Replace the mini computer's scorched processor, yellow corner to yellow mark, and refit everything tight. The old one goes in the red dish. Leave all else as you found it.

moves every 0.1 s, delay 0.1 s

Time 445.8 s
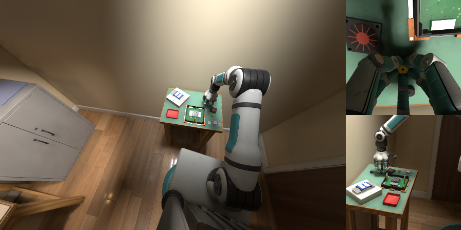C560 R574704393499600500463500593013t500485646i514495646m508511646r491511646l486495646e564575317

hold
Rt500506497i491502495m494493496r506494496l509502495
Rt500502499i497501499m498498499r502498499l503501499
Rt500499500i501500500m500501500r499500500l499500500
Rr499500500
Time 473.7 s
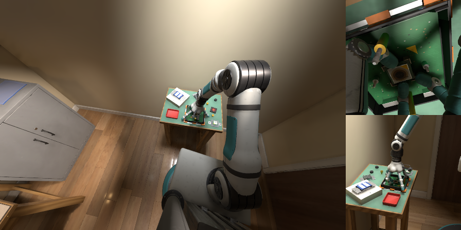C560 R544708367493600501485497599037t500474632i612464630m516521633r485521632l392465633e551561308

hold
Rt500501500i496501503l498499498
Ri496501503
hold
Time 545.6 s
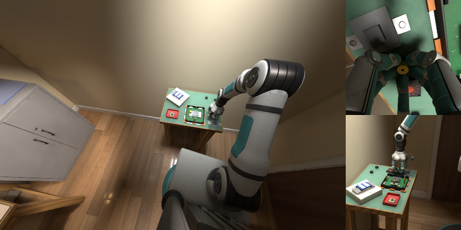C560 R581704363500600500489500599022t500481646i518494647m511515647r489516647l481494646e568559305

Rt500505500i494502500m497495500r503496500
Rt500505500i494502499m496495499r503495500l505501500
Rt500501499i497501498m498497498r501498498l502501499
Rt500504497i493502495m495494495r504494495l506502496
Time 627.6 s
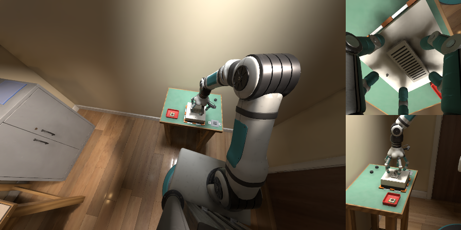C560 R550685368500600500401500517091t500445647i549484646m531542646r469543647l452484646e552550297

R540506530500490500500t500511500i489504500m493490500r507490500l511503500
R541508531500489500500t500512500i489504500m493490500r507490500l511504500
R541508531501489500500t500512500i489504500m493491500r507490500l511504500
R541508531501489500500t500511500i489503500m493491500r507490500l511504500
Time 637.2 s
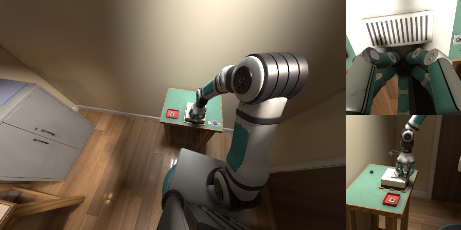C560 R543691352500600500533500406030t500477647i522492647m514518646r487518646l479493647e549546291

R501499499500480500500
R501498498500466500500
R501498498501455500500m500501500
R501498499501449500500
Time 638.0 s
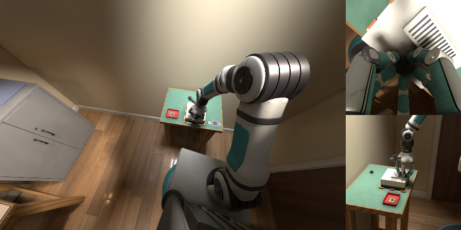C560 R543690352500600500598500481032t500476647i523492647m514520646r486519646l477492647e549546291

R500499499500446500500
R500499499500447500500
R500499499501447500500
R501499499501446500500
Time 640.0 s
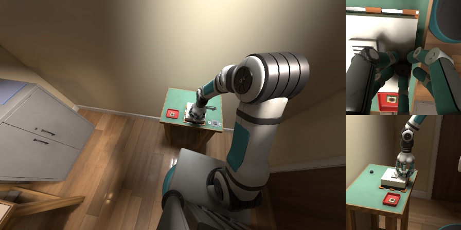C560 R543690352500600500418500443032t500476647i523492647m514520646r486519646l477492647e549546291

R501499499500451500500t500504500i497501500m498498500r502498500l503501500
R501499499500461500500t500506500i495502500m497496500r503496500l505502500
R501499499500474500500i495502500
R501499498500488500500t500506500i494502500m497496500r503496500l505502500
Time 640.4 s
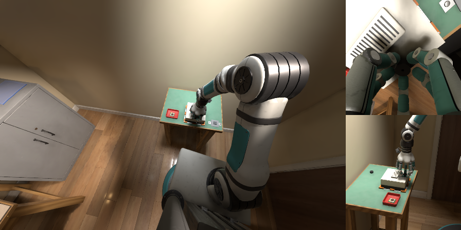C560 R543690352500600500474500403028t500479647i521493647m513518647r488518647l479493647e549546291

R500499498500502500500t500501500i495502500m497496500r500499500
R500499498500516500500t500500499m497496500l501501499
R501500498500530500500t500505497i495502497m498497498r503495497l506502497
R501500499500543500500t500509496i491503494m495494495r506492495l510503494
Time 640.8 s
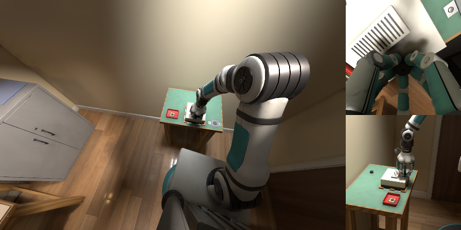C560 R543690352500600500475500403023t500480648i517494648m511515647r488516647l481494648e549546291

R500499499500550500500t500512495i488505492m493491493r509489493l515505492
R500499499500553501500t500510495r508489493l514504492
R500499498501554501500l514503493
R501499498500554500500m492492494
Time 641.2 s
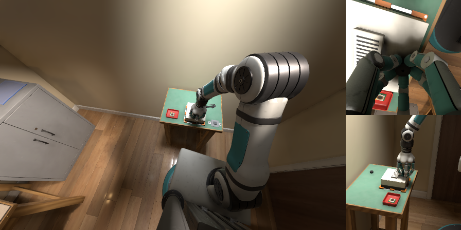C560 R543690352500600500419500441020t500482647i516494647m511514646r490515646l482495647e549546291

R501498499500553500500
R501498499500553500500
R501499499500554500500
R501499499500554500500
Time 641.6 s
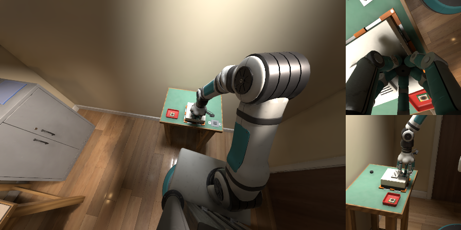C560 R543690352500600501401500516020t500483646i516495646m511514646r489515646l482495647e549546291

R501498499500553500500
R501498499500553501500l514501494
R501498499500554501500
R501498499500554500500
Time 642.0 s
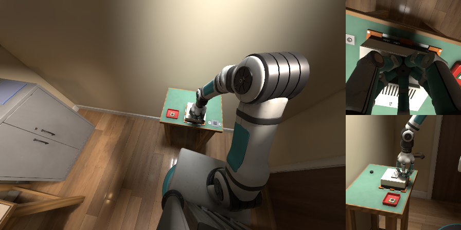C560 R543690352500600500441500581020t500483646i516495646m511514646r489516646l483495647e549546291

R501499499500554500500
R501499499500554500500m491491493r507488493l513502493
R502498499500554500500
R502498499500553500500
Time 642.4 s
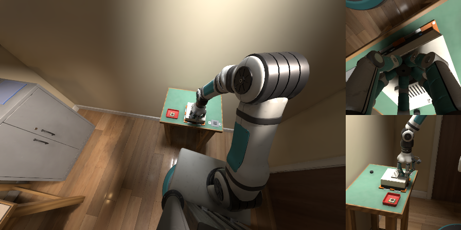C560 R543691352500600500517500599020t500483646i516495647m511515646r490515646l483495647e549546291

R502498498500553501500
R502498498500554501500
R502498498500554500500
R501498498500554500500
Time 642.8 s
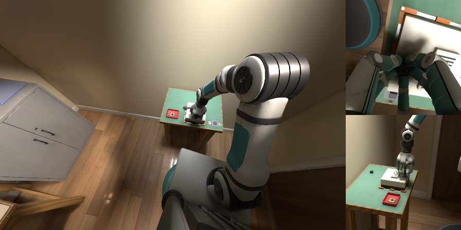C560 R543690352499600500582500558020t500482647i517495647m511514646r490515646l483494647e549546291

R501498498500554500500
R501498498500553500500
R501498498500553500500
R501498498500554500500t500506497i491503495m494495496r504493496l508502495
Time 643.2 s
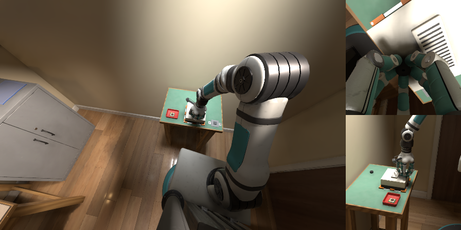C560 R543691352500600500599500483020t500482647i517495647m511514646r490515646l483494647e549546291

R501498498500554500500t500501499i498501499m499499499r501498499l502500499
R501498498500551500500t500499500i501500500m500501500r500501500l499500500
R501498498500542500500m500501500
R501499498500531500500i501500500m500501500r499501500
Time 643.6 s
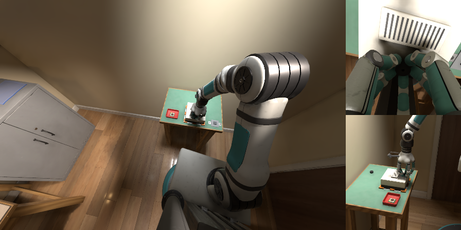C560 R543690352500600500558500419022t500481647i518494647m511515646r489515647l482494647e549546291

R501499498500516500500t500500499m501501500l500499500
R501499499500505500500t500497500i504499500m502503500r498503500l497498500
Rt500495499i506499499m503504500r498503500l495498499
Ri505499499m502503500
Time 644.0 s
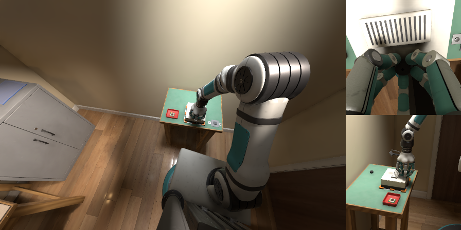C560 R543690352500600500533500406024t500479647i519494647m512516646r488516647l481494647e549546291

R500499499t500498499i502499499l498500499
R500499499500497500500i500499500r499501500
R500499499500487500500t500501500
R500499500500475500500
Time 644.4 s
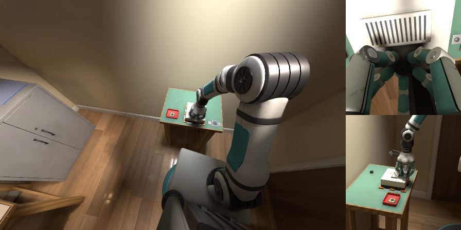C560 R543690352500600500533500406032t500475646i523493646m514519646r487519647l477492646e549546291

R500499500500462500500
R501499500500452500500i500501500
R501498499501447500500
R501498499501446500500
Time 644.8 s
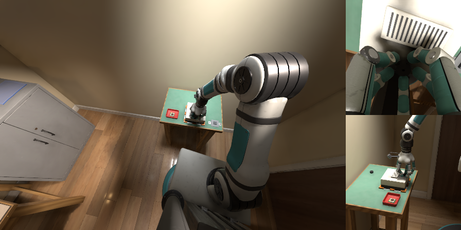C560 R543690352500600500576500436032t500476646i523492646m514519646r486519647l477492646e549546291

R500499499500447500500
R500500499500447500500
R501499499500446500500
R501499499500446500500
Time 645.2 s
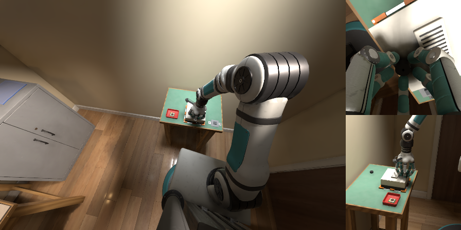C560 R543690352500600500600500509032t500476646i523493646m514519646r486519647l477492646e549546291

R501499499500447500500
R500499499500447500500
R500499499500446500500
R500499499500446500500
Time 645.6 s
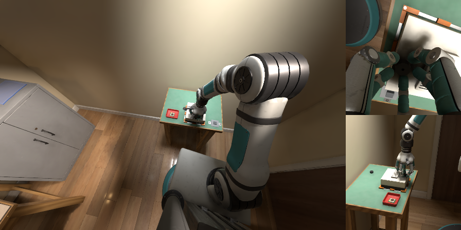C560 R543690352500600500564500577032t500476646i523493646m514519646r486519647l477492646e549546291

R501499499500446500500
R501499499500447500500
R501499499500447500500
R501499498500446500500
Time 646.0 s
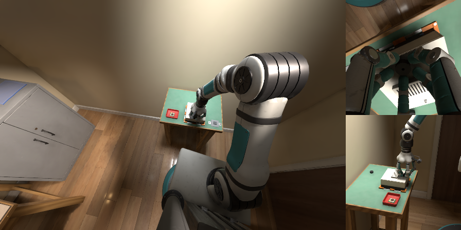C560 R543690352500600500491500600032t500476646i523493646m514519646r486519647l477492646e549546291

R500499498501446500500
R500499499501447500500
R500499499500447500500
R501499499500446500500
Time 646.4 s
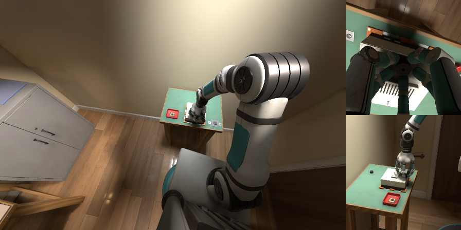C560 R543690352500600501423499564032t500476646i523493646m514519646r486519647l477492646e549546291

R501499499500446500500
R501499499500446500500
R500499499501447500500
R500499499501447500500
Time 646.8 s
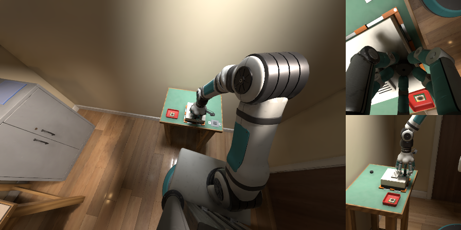C560 R543690352500600500400500500032t500476646i523493646m514519646r486519647l477492646e549546291

R501499499500446500500
R501499499500446499500
R501499499501447500500r500499500
R500499498501455500500t500504500i496501500m498497500r502496500l503501500
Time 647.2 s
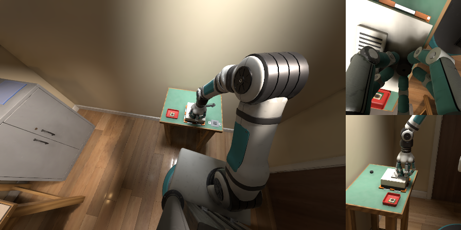C560 R543690352500600500437500422032t500476646i523493646m514519646r486519647l477492646e549546291

R501499499500466500500t500507500i493502500m497497500r503496500l507502500
R501499499500480500500t500505500i496501500m497497500r503496500l509503500
Rt500504500i495501500m497496500r503496500l504501500
R500499499500508500500t500504500i495501500m497496500r501500500l499500500
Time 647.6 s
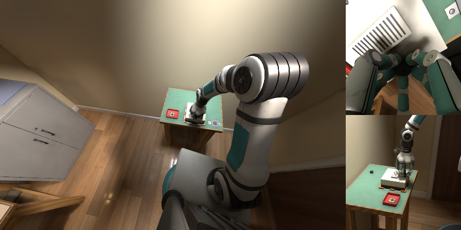C560 R543690352500600500483500401024t500481646i518494646m512517646r488516647l482494647e549546291

R500499499500521500500t500502499i496501498m498497498r503496497l504502497
R501499499500535500500t500505497i492503495m495494495r505492495l510503495
R500499499500546500500m494493495
R500499499500552500500t500506497m494493495r505492495
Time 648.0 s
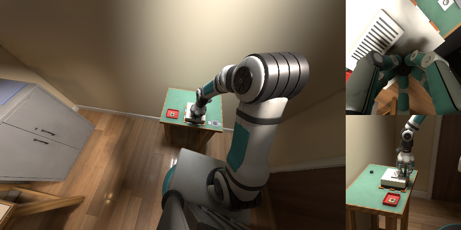C560 R543690352500600500457500410022t500482646i517494646m512515647r489516647l482494646e549546291

R501499499500554500500t500506497i491504495m493492495r506491495l510503495
R501498499500554500500t500507496i489505494m492491494r506490494l511504494
R500498499500554500500
R500499499501554500500
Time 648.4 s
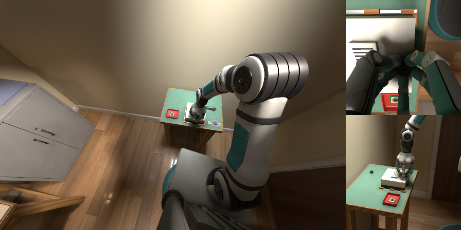C560 R543690352500600500410500457021t500483646i517494646m511515646r489515646l483494646e549546291

R500498499501553500500l511503494
R500498499500553501500
R501498500500554501500
R501498499500554500500
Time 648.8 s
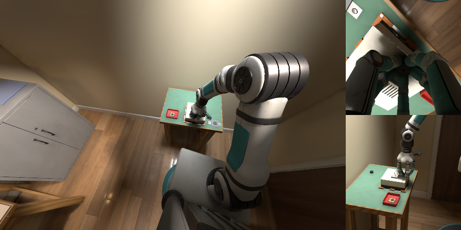C560 R543690352500600500406500533020t500483646i517494646m511515646r489515646l483494646e549546291

R501498499500553500500
R500498499500553500500
R501498499500554500500
R501498499500554500500
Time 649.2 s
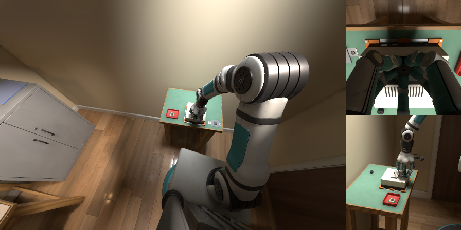C560 R543690352500600500466500594020t500483646i517494646m511515646r489515646l483494646e549546291

R501498499500554501500
R501498499501554501500
R501498499500554500500
R501498499500553500500
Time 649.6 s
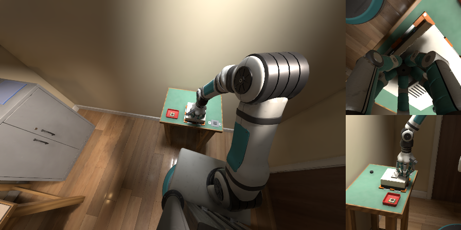C560 R543690352500600500543500590020t500483646i517494646m511515646r489514646l483494646e549546291

R501498499500553500500
R501498499500554500500
R501498499500554500500
R501498499500553500500
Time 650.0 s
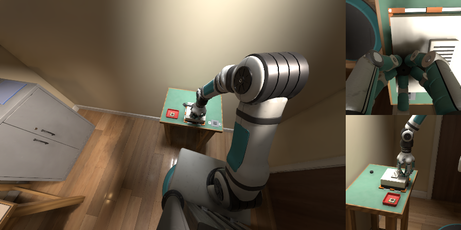C560 R543690352500600500594500533020t500483646i517494646m511515646r489514646l483494646e549546291

R501498499500553500500
R501498499501554500500i490504494m493492494r505491495
R501498499501554500500t500503499i495502498m497496498r503496498l505502498
R501498498500553500500t500499500i501500500m501500500r501500500l501500500
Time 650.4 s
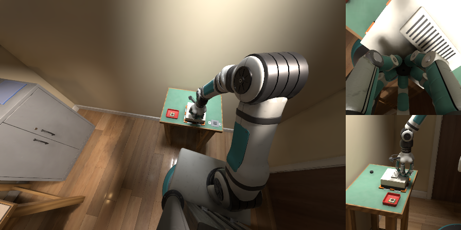C560 R543691352500600500590500457020t500483646i516494646m511515646r489514646l483494646e549546291

R501498498500548500500r500501500l499500500
R501498499500538500500m500501500
R501499499500525500500t500500499i501500499r499501499l499500499
R501499499500511500500t500499499m501502499r499501499
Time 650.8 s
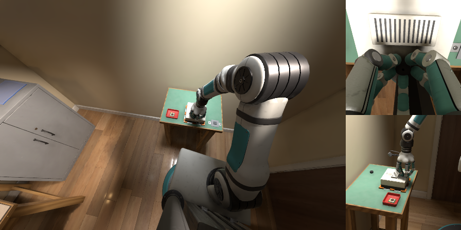C560 R543690352500600500542500409023t500481646i518493647m512515646r488516647l481493647e549546291

Rt500496500i504499500m502503500r498502500l498499500
R500499499500500500500i503499500m502502500r498502500l497498499
Rt500498500l498499499
Rt500499500i502500500m500501500r499501500l498500500
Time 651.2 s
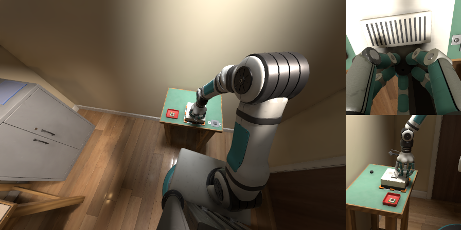C560 R543690352500600500533500406027t500478646i520493646m513517646r487517646l480493646e549546291

hold
R501499498500498500500t500499501i501500501m500501501r500501501
R501499498500488500500
R501499499500476500500r500501500
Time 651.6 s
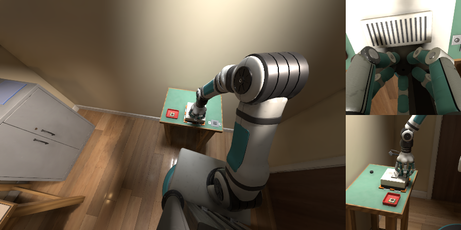C560 R543690352500600500534500406031t500477646i522493646m513519646r486518646l477493646e549546291

R500499499501463500500
R500499499501453500500
R501499499500448500500
R501499499500446500500
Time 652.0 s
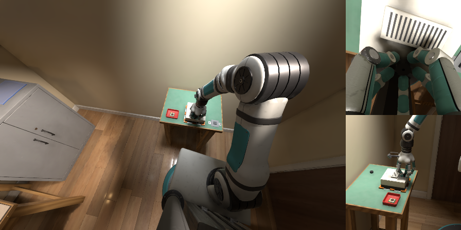C560 R543690352500600501575500434032t500476647i523493647m514519647r486519646l477493646e549546291

R501499499500446500500
R501499499500447500500
R500499499500447500500
R500499499500446500500
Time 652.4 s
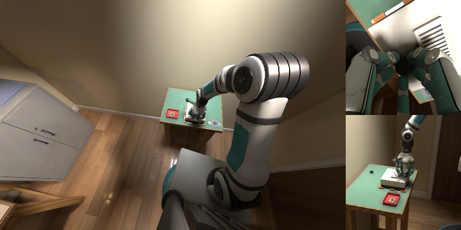C560 R543690352500600500600500507032t500476647i523493647m514519647r486519646l477493646e549546291

R501499499500446500500
R501499499500446500500
R501499499500447500500
R500499499500447500500
